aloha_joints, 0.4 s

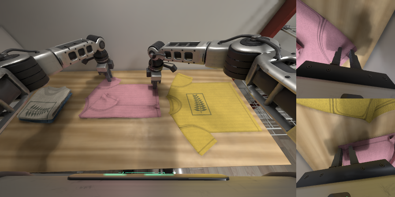R joints 82 8 -105 60 -89 72 -39, 527 -36 835, 0 0 -100, -100 -2 0, 20. L joints 74 24 -85 46 80 -79 -66, 589 233 835, 0 0 -100, 100 2 0, 24. Torso joints 420. Base. Head 0 54. Camera 112 0 1283, 58 0 -81, 0 -100 0
[1.298, 0.417, -1.481, 0.809, 1.404, -1.382, -1.153, 0.22, 1.437, 0.133, -1.829, 1.039, -1.549, 1.263, -0.674, 0.18, 0.420, 0.000, 0.000, 0.000, 0.002, 0.949]

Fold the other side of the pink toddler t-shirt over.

[1.295, 0.428, -1.482, 0.835, 1.400, -1.381, -1.141, 0.17, 1.437, 0.140, -1.831, 1.054, -1.552, 1.260, -0.666, 0.13, 0.420, 0.000, 0.000, 0.000, 0.002, 0.949]
